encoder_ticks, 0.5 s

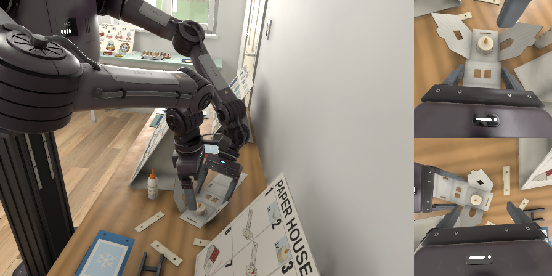R joints 69 31 -92 95 -69 -26 147, 478 -79 848, 18 6 -98, 3 -100 -6, 110. L joints 71 13 -125 51 -25 42 -143, 510 17 756, -22 -60 -77, -94 35 0, 87. Torso joints 779. Base. Camera 567 -612 1280, -12 88 -46, 98 18 8
2839,2397,999,3125,1259,1751,3724,110,2859,2198,625,2626,1765,2531,416,87,779,0,0,2048

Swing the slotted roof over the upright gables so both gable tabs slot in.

2825,2538,951,3270,1436,1686,3442,110,2857,2196,624,2622,1765,2532,416,82,779,0,0,2048
